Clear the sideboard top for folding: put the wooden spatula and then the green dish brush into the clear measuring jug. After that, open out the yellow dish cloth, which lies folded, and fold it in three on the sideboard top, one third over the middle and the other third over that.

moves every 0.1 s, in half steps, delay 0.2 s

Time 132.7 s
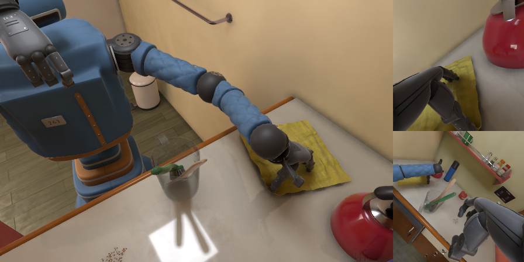C547 R425570352500600500568500427028t517516608i527577609m506544575r487540566e339547341 L555645342502600497417500444096t517517620i530389621m506382620r482397621e503613401

L492496499
L492496499i500503501m500503501
L492498499t500499501m500503501
L493498497
L493498497m500503501
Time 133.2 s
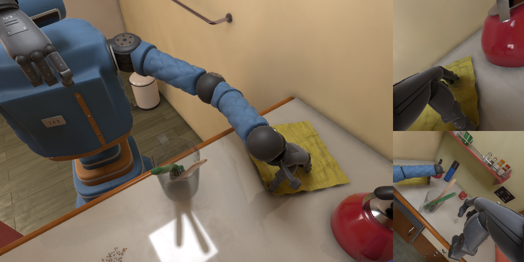C547 R425570352500600500568500427028t517516608i527577609m506544575r487540566e339547341 L553645341503600497417500444096t517513621i529394623m506391624r482393621e502613401

L490498498501500498500
L490498498m500503501
L492498499
L493498497
L491500496
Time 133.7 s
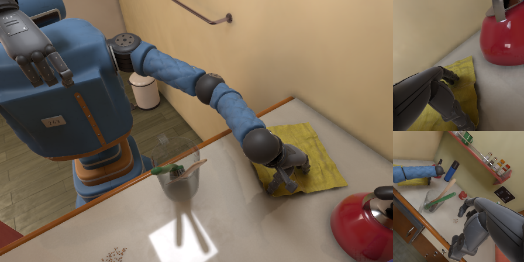C547 R425570352500600500568500427028t517516608i527577609m506544575r487540566e339547341 L552644340504600497417502444096t517513622i529394623m506393625r482393621e502614400

L490500498
L492500499
L493500497m500502500
L491500496t500501500
L491500496
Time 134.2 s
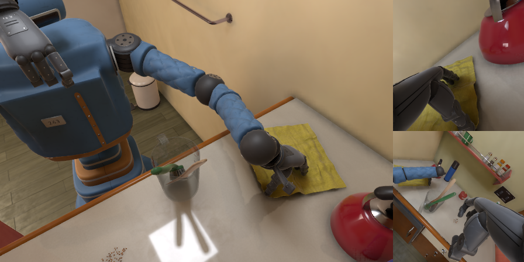C547 R425570352500600500568500427028t517516608i527577609m506544575r487540566e339547341 L550645339504600497417502444096t517513622i529394623m506393625r482393621e501614399

L492500499m500501500
L492500499
Lt501499500
L496498500
L497490501
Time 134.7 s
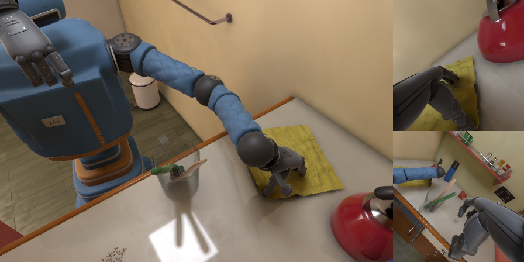C547 R425570352500600500568500427028t517516608i527577609m506544575r487540566e339547341 L549645338504600497417502444096t517513622i529394623m506393624r482393621e501614399

L497480501e498482493
L497468503m500500501
L499460504m500499500
L497466503t499500500
L497474501
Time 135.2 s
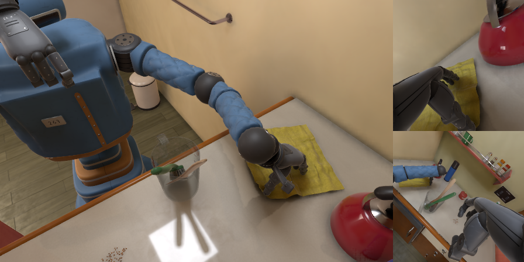C547 R425570352500600500568500427028t517516608i527577609m506544575r487540566e339547341 L549639338503600497417501444096t517513622i529394623m506394625r482393621e501610398

L497484501
hold
hold
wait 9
L500494513502504501500t500489502i499508501m500504500r500504500
L503492525502512501500i499509501m500509500r501510500
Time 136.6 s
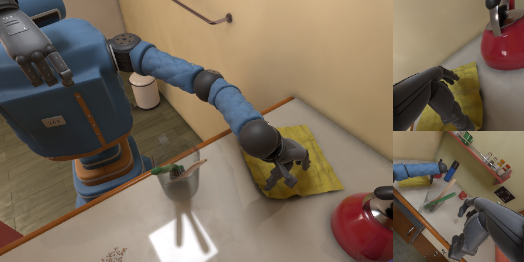C547 R425570352500600500568500427028t517516608i527577609m506544575r487540566e339547341 L549636338503600497417501444096t517513621i529394623m506393625r482393621e501609398

L510492540502520501500i499508501m500511500r501511500
L514490552504528501500t500493501m500501500
L515490557504530501500t500484501i499509501m500502500e533502572
L516490555502530501500t500501500i500501500m500502500
L511490545502524501500t500505500
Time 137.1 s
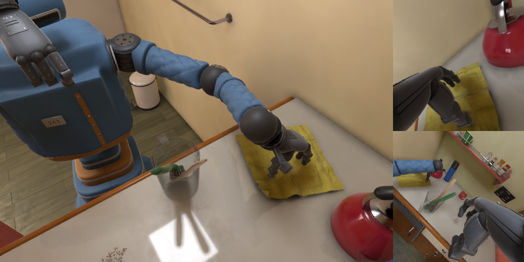C547 R425570352500600500568500427028t517516608i527577609m506544575r487540566e339547341 L552635347502600499409502460080t517500624i528405625m506401625r483405621e509610413

L506492530502514501500t500508499
L501494513502506501500
L498496506
hold
hold
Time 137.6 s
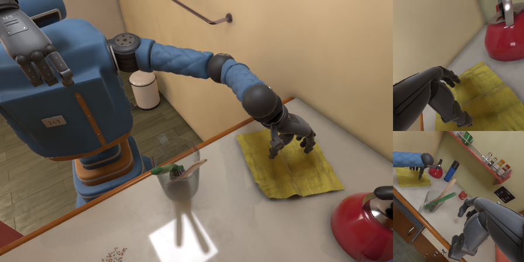C547 R425570352500600500568500427028t517516608i527577609m506544575r487540566e339547341 L555634356502600501403502474080t517502623i528405625m506404625r483405621e512610422

Lt500496500i500502500m500503500r500502500
Lt500491500i499508500m500508500r501507500
Lt500487500i499512500m500512500r501511500
Lt500488500i499511500m500512500r501511500
Lt500488500i499511500m500512500r501511500
Lt500490500i499512500m500512500r501512500
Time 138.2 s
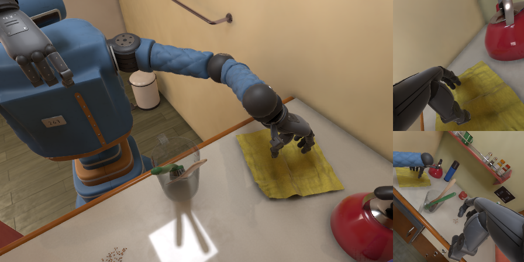C547 R425570352500600500568500427028t517516608i527577609m506544575r487540566e339547341 L555634356502600501404502474057t517490623i527417625m506416625r484415621e512610422

Lt500491500i499511500m500511500r501512500
Lt500493500i499506500m500505500r500506500
Lt500498500i500503500m500504500r500504500
Lt500497500m500502500
Li500503499
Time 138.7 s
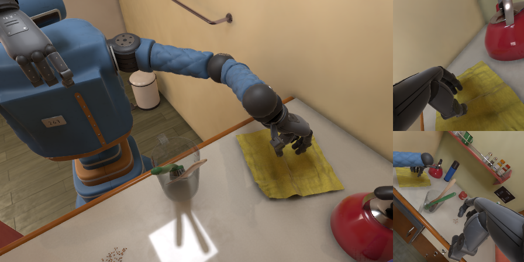C547 R425570352500600500568500427028t517516608i527577609m506544575r487540566e339547341 L555634356502600501404502474031t517478624i526430625m506430625r485430621e512610422

Lt501491498i500506498m500503499
Lt500499500i500499500m500500499
Li500498501m500499500
hold
hold
hold
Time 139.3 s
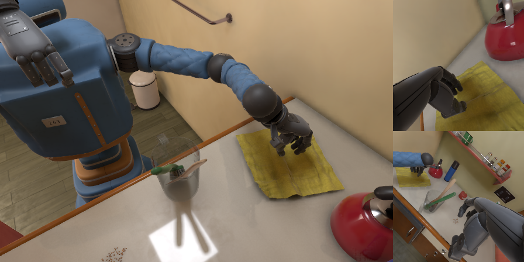C547 R425570352500600500568500427028t517516608i527577609m506544575r487540566e339547341 L555634356502600501404502474028t517475624i526431625m506431624r485430621e512610422

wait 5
L498496499
L499498487500502500500
L499500470497506501500
L501502447497508501500
L501502430497508501500
L498506425497508501500
L500514432497508501500
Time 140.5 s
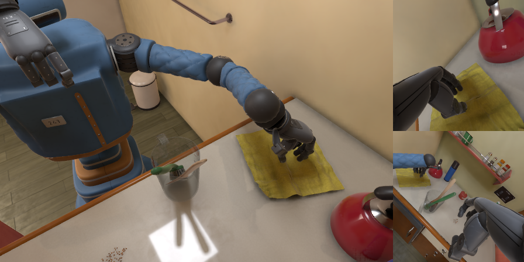C547 R425570352500600500568500427028t517516608i527577609m506544575r487540566e339547341 L555635347500600500402500478028t517475624i526431625m506431624r485430621e508610412

L501526458498506499500
L499538487
L497536501
L497522503498500499500
L497508503
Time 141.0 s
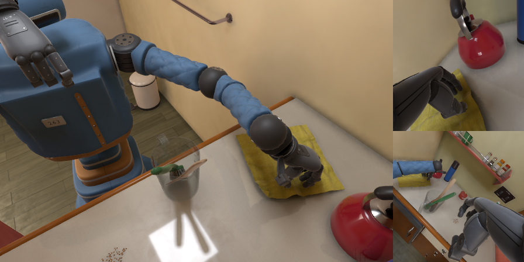C547 R425570352500600500568500427028t517516608i527577609m506544575r487540566e339547341 L556642335499600499401499483028t517475624i526431625m506431624r485430621e505612404

hold
hold
L497500501
hold
L496500500t500503500i500497500m500498500r500498500
L489500500t500510500i501490500m500491500r499492500
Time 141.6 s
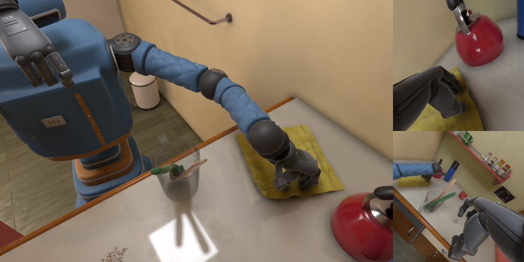C547 R425570352500600500568500427028t517516608i527577609m506544575r487540566e339547341 L556644335500600498401500483028t517475624i525431625m506431624r485430621e505613405

L485500501t500517500i502482499m500483500r499488500e500498500
L487500501501500498500t501523499i502476499m500477500r499484500
L491500501t500521499i503474497m500473498r499484500
L491500501t500524498i502484500m500471497r498483499
L489500500t500523495i501490500m500472495r499486499
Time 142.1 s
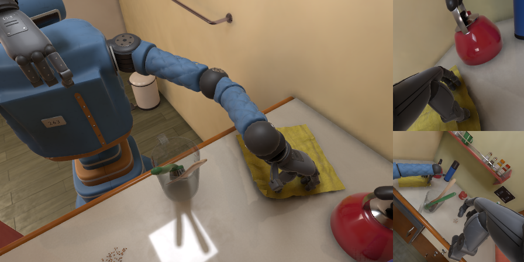C547 R425570352500600500568500427028t517516608i527577609m506544575r487540566e339547341 L554644334501600498401501483074t517497623i528405624m506407624r484412622e505613405

L489498502t501520494i500496501m500480497r499487500
L489496500t501509496i500497500m500501502r499491500
L491496501t500497501m500510504
L491496501t500491504m500512504
L491496501
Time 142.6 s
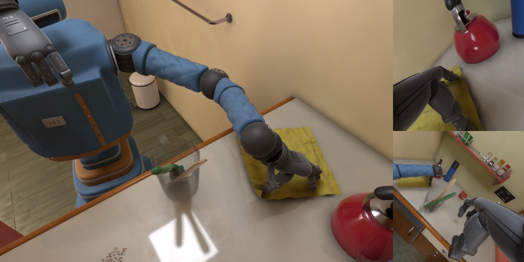C547 R425570352500600500568500427028t517516608i527577609m506544575r487540566e339547341 L552645334501600498401500483096t517521618i529394624m506387623r482394621e505613406

L491498501m500505501
L489498500500500500500m500504501
L489500500m500504501
L491500501500500500500
L491500501
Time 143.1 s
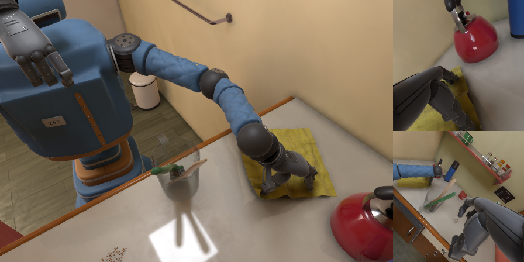C547 R425570352500600500568500427028t517516608i527577609m506544575r487540566e339547341 L550645334502600498401501483096t518513622i529395624m506392624r482393621e505614406

L491500501
L490500498m500503501
L490500498
L489500500
L491500501m500504501
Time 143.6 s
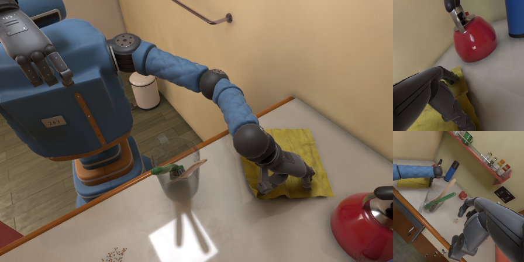C547 R425570352500600500568500427028t517516608i527577609m506544575r487540566e339547341 L549645333502600498401502483096t518513622i529395624m506392625r482393621e505614405

L491500501
L489500500
L489500500
L491500501
L492500499
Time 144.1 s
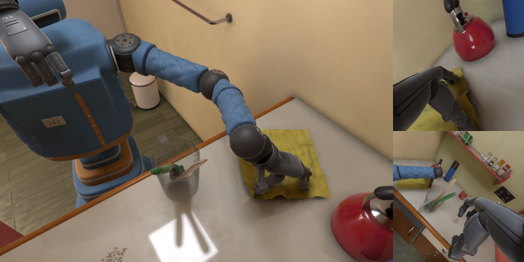C547 R425570352500600500568500427028t517516608i527577609m506544575r487540566e339547341 L547645333502600499401502483096t517513622i529395624m506393625r482393621e505614406

L494500500
hold
Lm500504500
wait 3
L500500504500498500500t499500500m500502501
L504500506500494500500
L508500507499488502500m500501501
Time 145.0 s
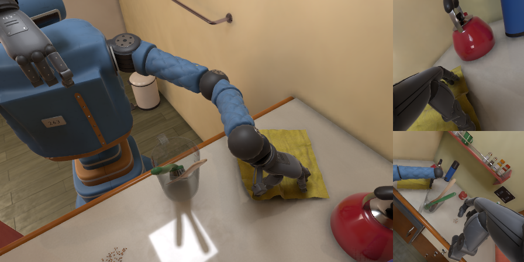C547 R425570352500600500568500427028t517516608i527577609m506544575r487540566e339547341 L546645333502600499402502483096t517513622i529395624m506394624r482393621e505614405

L511500511499484502500m500500501
L517500513499480502500
L520500514499478502500m500500501
L520502516499478502500m500499500
L522502517500476500500
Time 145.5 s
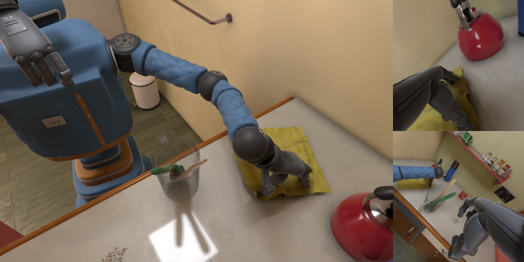C547 R425570352500600500568500427028t517516608i527577609m506544575r487540566e339547341 L550645335502600499405502470096t517513622i529395624m506395625r482393621e504613402

L522502517500476500500
L520500516499476502500
L520500516499476502500
L520500516499476502500t501499500
L518500513498480499500
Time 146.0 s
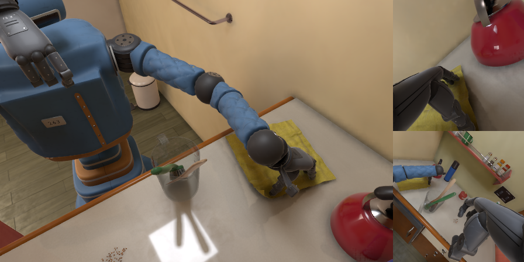C547 R425570352500600500568500427028t517516608i527577609m506544575r487540566e339547341 L556645338502600500413502450096t516514622i529395624m506393625r482393621e500611397

L515500512498482499500
L509500510499486502500
L505498510499490502500
L502490507
L498478506
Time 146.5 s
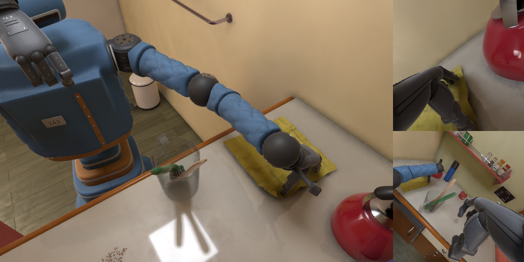C547 R425570352500600500568500427028t517516608i527577609m506544575r487540566e339547341 L560645341502600500422502437096t517513622i529395624m506393624r482393621e496607391

L497462503
L496452505
L494458504m500499500
L494470504
L494482504
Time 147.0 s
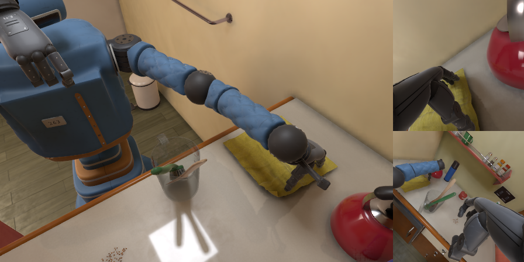C547 R425570352500600500568500427028t517516608i527577609m506544575r487540566e339547341 L561637341502600499423501436096t517512622i529395624m506393625r482393621e494601389

hold
hold
hold
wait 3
L493498506
hold
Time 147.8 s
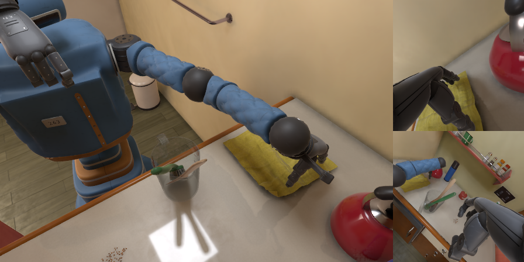C547 R425570352500600500568500427028t517516608i527577609m506544575r487540566e339547341 L561635341502600500423501436096t517512622i529395624m506393625r482393621e494600388

hold
L494496504
hold
hold
L494496504500502500500t500498501i500501500m500501500
L497496507500510500500t499487502i499506501m500506500r501506500
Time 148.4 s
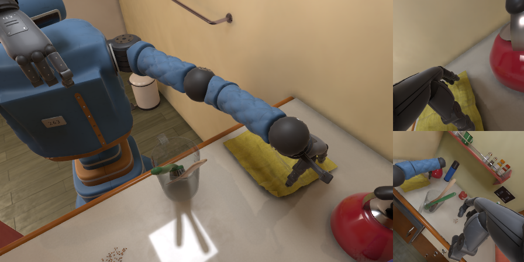C547 R425570352500600500568500427028t517516608i527577609m506544575r487540566e339547341 L561635341502600500423501436096t517512622i529395624m506393625r482393621e495601389

L501494513500520500500t499482502i499511501m500512500r501512500
L506492519500532500500i499509500m500511500r501511500e540520558
L509490521500544500500t500489500m500511500r501511500e542518569
L511492523500550500500t500489500i499506499m500511500r501512500e539516572
L511492521500552500500t500487500i499508499m500512500r501511500
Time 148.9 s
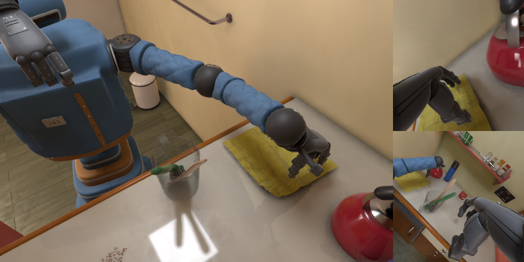C547 R425570352500600500568500427028t517516608i527577609m506544575r487540566e339547341 L563634344502600500410502456070t517494624i528409626m506406625r483407621e504605402

L513492522500552500500t500488500i499508500m500512500r501512500
L514492520500552500500t500491500i499510500m500512500r501512500
L514492518500552500500t500493500i499511500m500512500r501512500
L515494516500550500500t500498500i499512500m500506500r500505500
L517494517500550500500t500498500i499506500m500505500r500504500
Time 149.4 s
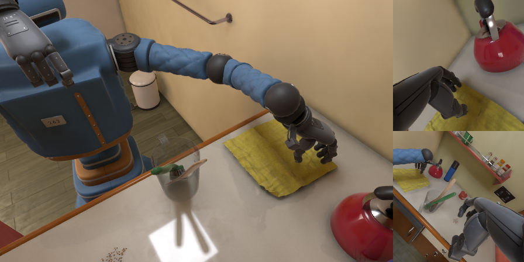C547 R425570352500600500568500427028t517516608i527577609m506544575r487540566e339547341 L567633349502600499400502504037t517478624i526423625m506425625r485426621e511608421

L517496517500552500500t500498499i500502499m500502499
L518496515500552500500t501489498i500505499m500505499r500502500
L518498513500552500500t500499500i500502500m500501500
L518498513500552500500
L518500513500552500500i500499500
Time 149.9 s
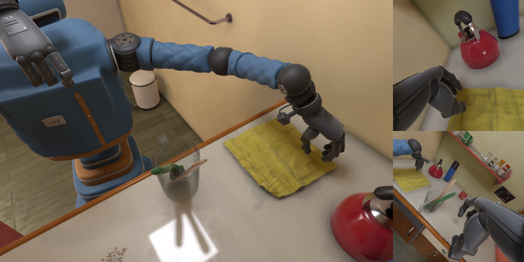C547 R425570352500600500568500427028t517516608i527577609m506544575r487540566e339547341 L573633353501600499414501550023t517471623i525432624m506432624r485430621e513609431

L519500511500550500500
L518500509498548499500t500501500
L512498507499540497500
L506500507501528498500
hold
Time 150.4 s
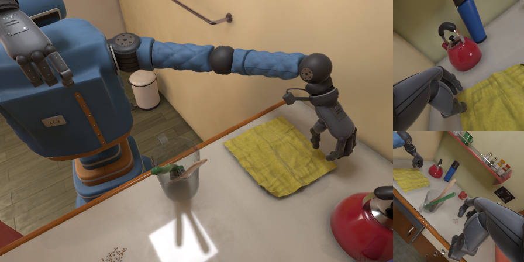C547 R425570352500600500568500427028t517516608i527577609m506544575r487540566e339547341 L578634355500600498444502583028t517475624i526431624m506431625r485430621e513608429

L497496501500504500500
hold
hold
hold
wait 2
L499496502
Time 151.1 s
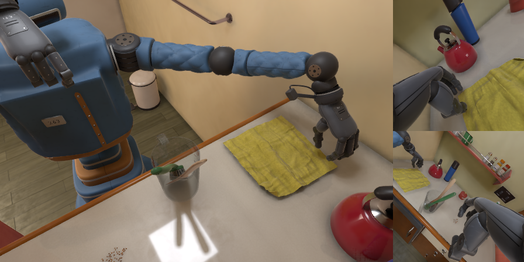C547 R425570352500600500568500427028t517516608i527577609m506544575r487540566e339547341 L579634356500600498449502586028t517475624i526431624m506431625r485430621e513607427

hold
hold
hold
L493508497500502500500
L490524492500506500500
L490536488501508498500
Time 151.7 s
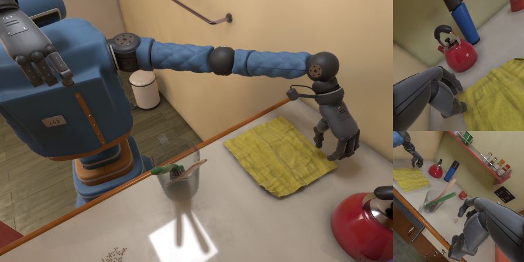C547 R425570352500600500568500427028t517516608i527577609m506544575r487540566e339547341 L579634356500600498449502586028t517475624i526431624m506431625r485430621e513607427

L492540488501508498500
L491534495
L496524500
L497510503
hold
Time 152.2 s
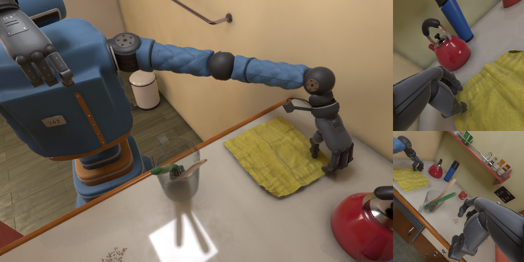C547 R425570352500600500568500427028t517516608i527577609m506544575r487540566e339547341 L578644353501600499454501589028t517475624i526431624m506431625r485430621e512612426

hold
Lt500498500i500502500m500503500r500503500
Lt500495500i500504500m500505500r500506500
Li500504500m500505500
Li500504500m500505500r501506500
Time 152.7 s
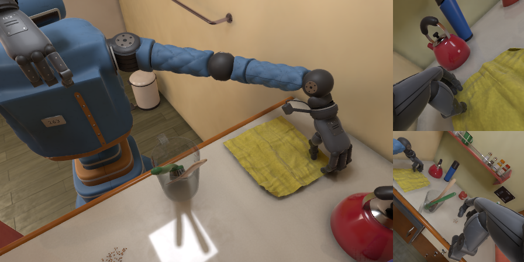C547 R425570352500600500568500427028t517516608i527577609m506544575r487540566e339547341 L578644353501600499454501589026t516475623i525432624m506432625r486432621e512612426

Lt500495500i500504500m500505500r501506500
Li500504500m500505500r501506500
Lt501495500i500504500m500505500r501506500
Lt501494500i500505500m500505500r501506500
Li500505500m500505500r501506500
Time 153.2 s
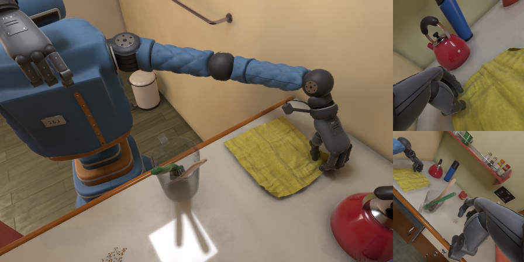C547 R425570352500600500568500427028t517516608i527577609m506544575r487540566e339547341 L578644353501600499454501589014t516470624i525438625m506440625r486442621e512612426

Lt500494500i500505500m500506500r501506499
Lt500494500i500505500m500506500r501506499
Lt500493500i500505500m500506500
Lt500493500i499505500m500505500
Lt501492499i499506499
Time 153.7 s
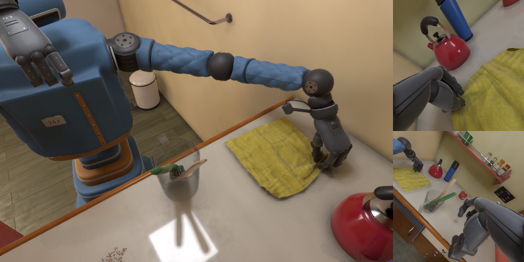C547 R425570352500600500568500427028t517516608i527577609m506544575r487540566e339547341 L578644353501600499454501589000t516463624i524446625m506449625r487451621e512611426

Lt501492498i500503499m500503499
Lt501486496i499507498m500505498
Lt502481494i499509497m500506497
Lt502480493i499510496
Li499510496
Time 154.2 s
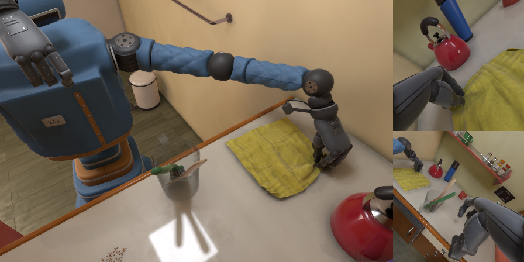C547 R425570352500600500568500427028t517516608i527577609m506544575r487540566e339547341 L578644353501600499454502589000t516462625i524448625m506450626r487452620e512612426

Lm500506497
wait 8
L497502503
L496492505500500500500e501492503
L495482507
L495470509498500499500
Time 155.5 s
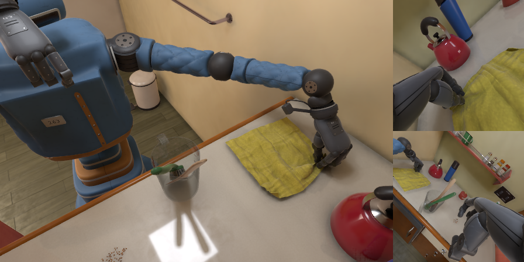C547 R425570352500600500568500427028t517516608i527577609m506544575r487540566e339547341 L578644353501600499454501589000t516461625i524447625m506450626r487452620e513611427

L490468509496500499500
L492478505
hold
L497496501
hold
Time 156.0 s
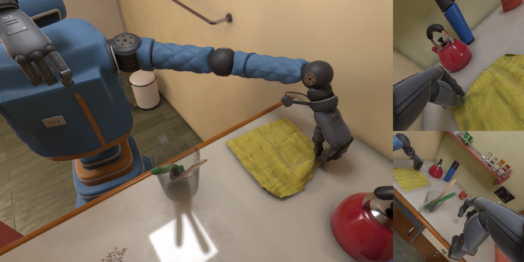C547 R425570352500600500568500427028t517516608i527577609m506544575r487540566e339547341 L577639354501600497454503589000t516461625i524447625m506450626r487452620e513610429

hold
L492488510496500499500
L489482519493500495500
L484476532488500493500
L479474539484500492500
